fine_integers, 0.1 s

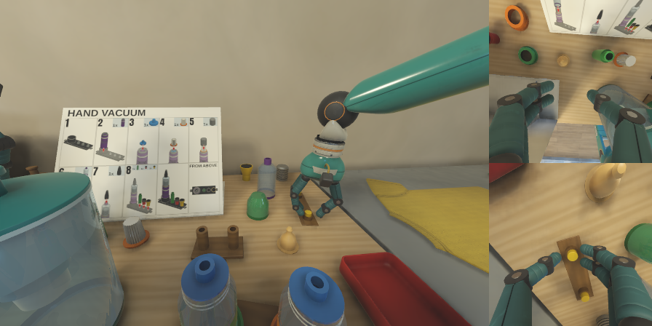R 523 -205 810, 2 7 -100, 36 93 8, 28, tips 0 -23 145, 12 22 147, -12 22 147. L 450 361 965, 0 1 -100, 1 -100 -1, 50, tips 0 34 145, 12 -33 147, -12 -33 147. Base. Head -5 21. Camera 200 -9 1063, 93 -9 -35, -10 -100 0
52338,-20504,81050,5797,30741,1183,2781,0,-2269,14531,1152,2237,14681,-1152,2208,14686,44970,36062,96483,-31279,-161,-52,4988,0,3397,14545,1151,-3278,14707,-1152,-3324,14698,0,0,0,-957,3616

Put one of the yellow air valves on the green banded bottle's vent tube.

52356,-20495,80712,5789,30724,1201,2801,0,-2257,14526,1152,2278,14676,-1151,2249,14682,44974,36066,96481,-31281,-162,-52,4998,0,3359,14543,1152,-3286,14701,-1152,-3355,14689,-1,9,0,-951,3615
